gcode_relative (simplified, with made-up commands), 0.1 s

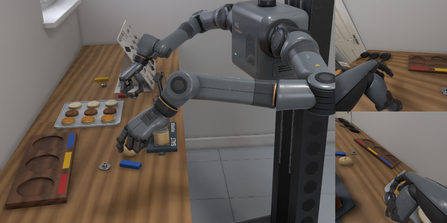R 504 -245 956, -6 19 -98, 99 9 -4, 4, tips 17 31 107, 25 58 109, 6 45 64, -14 43 57. L 599 338 1046, 14 -40 -91, -91 -41 5, 44, tips 17 -5 124, 27 -87 125, 6 -43 75, -13 -40 66. Base. Camera 751 1387 1610, -21 -89 -41, -97 25 -6

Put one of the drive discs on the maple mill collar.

T1 G91 G1 X5.5 Y20.8 Z9.5 A0.3 B0.0 C3.7 S0.0
T1 M100 (index) 0.0 1.0 0.0
